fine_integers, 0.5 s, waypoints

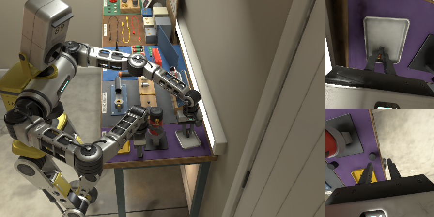R 426 -50 73, 0 -1 -100, 31 -95 1, 41. L 611 152 20, 0 0 -100, -94 -33 0, 22. Base. Camera 646 -914 1144, -11 72 -68, 98 19 4
42620,-4980,7310,30947,4994,-35,4112,61100,15171,1971,25633,-18149,72,2153,0,0,0

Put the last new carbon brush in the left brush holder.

42560,-2547,4910,30973,4998,41,4112,61100,15171,1771,25597,-18160,159,2153,-9,-13,-2
